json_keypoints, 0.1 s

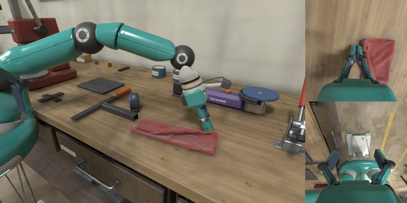R 494 42 205, 0 0 -100, 0 -100 0, 96. L 678 503 19, 43 5 -90, 17 -98 3, 2. Camera 809 -7 346, -50 75 -43, 83 56 -1
{"right": {"points": [494.5, 41.6, 324.6, 494.3, 99.6, 204.6, 494.3, -16.4, 204.6]}, "left": {"points": [626.9, 497.2, 126.9, 679.9, 492.3, 18.8, 676.1, 513.7, 18.2]}}

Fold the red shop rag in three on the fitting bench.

{"right": {"points": [494.8, 41.9, 324.5, 494.7, 99.9, 204.5, 494.7, -16.1, 204.5]}, "left": {"points": [631.0, 482.0, 140.5, 682.9, 485.1, 31.9, 678.2, 504.5, 32.0]}}
